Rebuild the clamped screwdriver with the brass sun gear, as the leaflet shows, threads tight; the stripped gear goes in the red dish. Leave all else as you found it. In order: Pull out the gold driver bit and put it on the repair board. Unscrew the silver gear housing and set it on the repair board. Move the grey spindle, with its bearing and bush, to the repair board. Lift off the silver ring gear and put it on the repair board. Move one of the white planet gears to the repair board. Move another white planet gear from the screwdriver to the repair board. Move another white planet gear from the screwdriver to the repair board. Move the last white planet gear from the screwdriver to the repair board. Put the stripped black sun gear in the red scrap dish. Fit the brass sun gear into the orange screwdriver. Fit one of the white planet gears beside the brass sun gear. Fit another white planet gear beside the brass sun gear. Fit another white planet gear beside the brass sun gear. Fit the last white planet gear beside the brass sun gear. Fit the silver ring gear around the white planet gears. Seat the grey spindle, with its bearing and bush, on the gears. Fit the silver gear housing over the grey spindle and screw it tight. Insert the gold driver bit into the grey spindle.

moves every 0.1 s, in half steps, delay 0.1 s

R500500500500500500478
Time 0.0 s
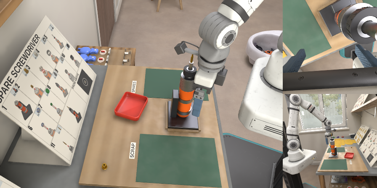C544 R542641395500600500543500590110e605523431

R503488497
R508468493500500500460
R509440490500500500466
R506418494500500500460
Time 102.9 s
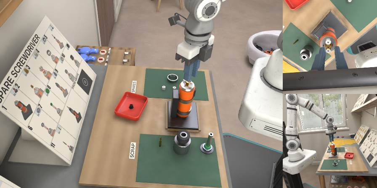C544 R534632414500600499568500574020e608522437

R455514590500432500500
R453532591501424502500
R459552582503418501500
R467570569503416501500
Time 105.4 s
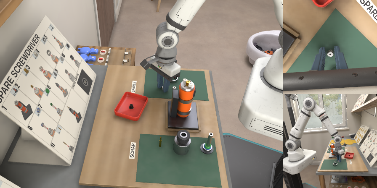C544 R519675446500600500434500575020e570539444

hold
hold
hold
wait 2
R500478500
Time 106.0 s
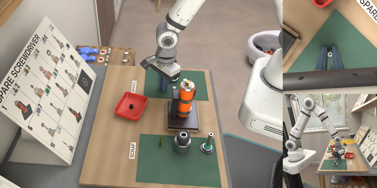C544 R519675446500600500434500575010e570539444

R500454500
R502430495
R504416488
R508406476
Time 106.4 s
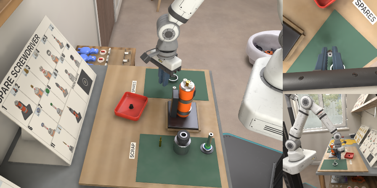C544 R519666445500600500434500576010e576534444

R514402461
R517406447
R520414436
R525426426
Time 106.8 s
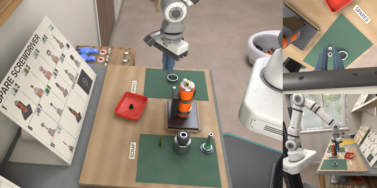C544 R522646437499600500435499576010e593526441

R528436416
R528450412
R527466414
R521490433
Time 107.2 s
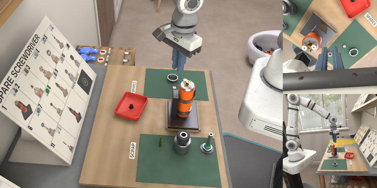C544 R527631420499600501435499576010e604523438

R514510457
R507524478
R502526493
R500518500
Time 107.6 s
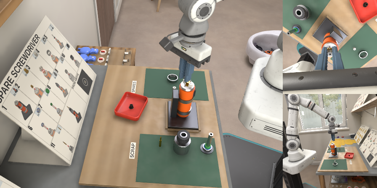C544 R530632409500600500434500576010e604523435

hold
hold
hold
R500502500
R500504500
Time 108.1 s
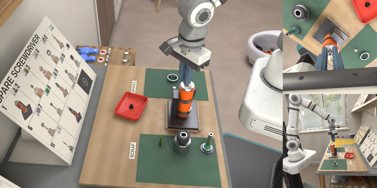C544 R531634409500600500435500576010e603523435

R500508500
R501512502
R501514502
R500516500
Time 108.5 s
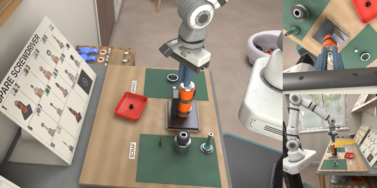C544 R531636409500600500434500576010e602524434

hold
hold
hold
R500502500500500500510
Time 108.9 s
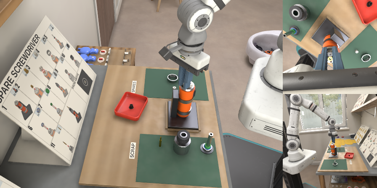C544 R531638409500600500434500576010e601524434

hold
R500500500
hold
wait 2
R500486500
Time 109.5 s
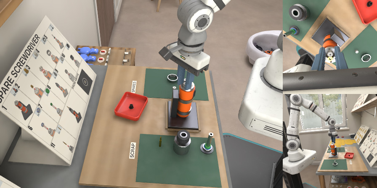C544 R531638409500600500434500576020e601524434

R501472504
R502468516
R499476534
R498486562
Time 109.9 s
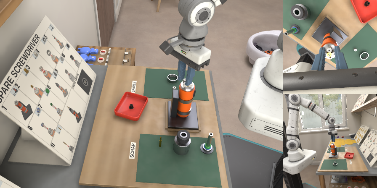C544 R531633411500600500434500576020e604523435

R500496585
R502514595
R499534594
R499558583
